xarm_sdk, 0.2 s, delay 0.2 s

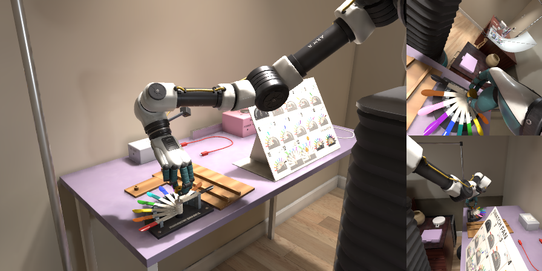R 447 -411 90, 0 0 -100, -1 100 0, 19, tips 15 29 124, 24 63 125, 6 64 125, -10 42 56, -22 41 51. Base. Camera 858 232 508, -57 -75 -34, -79 61 -1
arm.set_servo_cartesian([447.4, -411.0, 89.9, -179.8, 0.1, -179.6])
arm.set_gripper_position(170)
arm.move_thumb(15.2, 29.5, 123.9)
arm.move_index(24.2, 63.2, 125.3)
arm.move_middle(6.3, 64.2, 124.8)
arm.move_ring(-10.4, 42.1, 56.1)
arm.move_little(-21.8, 41.4, 51.4)
base.move(0.0, 0.0, 0.0)

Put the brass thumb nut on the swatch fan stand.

arm.set_servo_cartesian([450.8, -407.0, 84.3, -179.9, 0.0, -179.7])
arm.set_gripper_position(42)
arm.move_thumb(15.9, 40.2, 120.8)
arm.move_index(23.0, 56.4, 123.3)
arm.move_middle(6.2, 59.3, 123.0)
arm.move_ring(-10.6, 42.3, 55.8)
arm.move_little(-21.4, 41.3, 51.4)
